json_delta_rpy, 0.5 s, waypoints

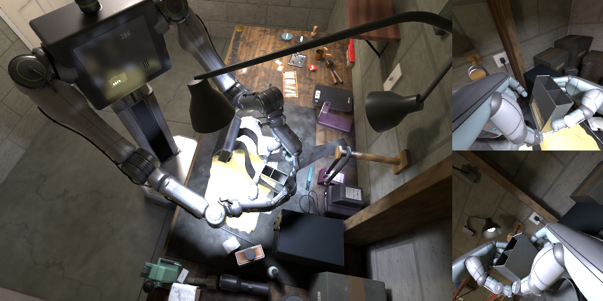R 774 156 1096, -31 95 0, 95 31 0, 80, tips 18 3 148, 24 101 150, 5 102 149, -16 101 145, -33 100 130. L 754 201 1098, 12 -37 -92, -95 -31 0, 60, tips 18 -3 148, 18 -109 149, 8 -52 80, -12 -49 70, -26 -48 63. Camera 937 -168 1886, -40 30 -87, 66 75 -5

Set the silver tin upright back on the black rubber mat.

{"right": {"position": {"x": -0.2, "y": 0.4, "z": 0.5}, "grip": 0.58, "thumb": {"thumb_x": 0.8, "thumb_y": 19.9, "thumb_z": 0.0}, "index": {"index_x": 0.0, "index_y": -11.2, "index_z": -0.2}, "middle": {"middle_x": -0.4, "middle_y": -5.9, "middle_z": -1.2}, "ring": {"ring_x": 0.8, "ring_y": -3.1, "ring_z": -0.2}, "little": {"little_x": 0.0, "little_y": 0.7, "little_z": 0.0}}, "left": {"position": {"x": -45.1, "y": -5.1, "z": -4.4}, "rotation": {"roll": -0.1, "pitch": 0.1, "yaw": 0.0}, "grip": 0.61, "thumb": {"thumb_x": 0.2, "thumb_y": 7.0, "thumb_z": 0.0}, "index": {"index_x": -0.2, "index_y": -5.7, "index_z": -0.1}, "middle": {"middle_x": 0.0, "middle_y": 0.0, "middle_z": 8.1}, "ring": {"ring_x": 0.0, "ring_y": 0.1, "ring_z": 6.0}, "little": {"little_x": 1.3, "little_y": 1.8, "little_z": 5.4}}}
